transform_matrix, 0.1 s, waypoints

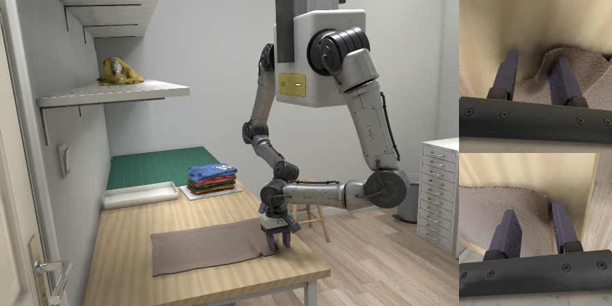R 143 -128 31, 47 0 -88, -88 1 -47, 40. L 196 111 21, -4 0 -100, 100 -1 -4, 41. Base. Camera 608 1152 576, -24 -95 -22, -96 26 -6
right matrix: -0.008 -0.882 0.472 0.143 -1.000 0.006 -0.005 -0.128 0.001 -0.472 -0.882 0.031; gripper: 0.040
left matrix: 0.013 0.999 -0.038 0.196 1.000 -0.013 -0.001 0.111 -0.001 -0.038 -0.999 0.021; gripper: 0.041
base: 0.000 0.000 0.000

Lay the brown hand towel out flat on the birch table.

right matrix: -0.008 -0.879 0.477 0.138 -1.000 0.005 -0.008 -0.127 0.005 -0.477 -0.879 0.041
left matrix: 0.010 0.999 -0.040 0.197 1.000 -0.010 -0.002 0.111 -0.002 -0.040 -0.999 0.031
